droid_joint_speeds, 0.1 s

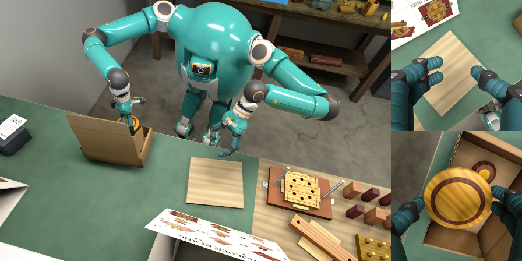R joints 91 52 -60 98 87 -97 20, 498 -133 125, 0 0 -100, 72 70 0, 85, tips 0 -51 146, 12 51 147, -12 52 147. L joints 59 81 -19 127 80 -84 128, 479 259 224, 48 -18 -86, -35 -94 0, 36, tips 0 27 145, 12 -26 146, -12 -26 146. Torso joints 443. Base. Camera 966 379 962, -55 -24 -80, -48 87 7

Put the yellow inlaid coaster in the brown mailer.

[-0.03, 0.04, -0.01, -0.73, -0.09, 0.09, -0.77, 0.44, 0.000, 0.000, 0.000, 0.000, 0.000, 0.000, 0.000, 0.000, 0.000, 0.00, 0.00, 0.00, 0.00, 0.00, 0.00, 0.00, 0.72, 0.000, 0.000, 0.000, 0.000, 0.000, 0.000, 0.000, 0.000, 0.000, 0.000, 0.000, 0.000, 0.00]
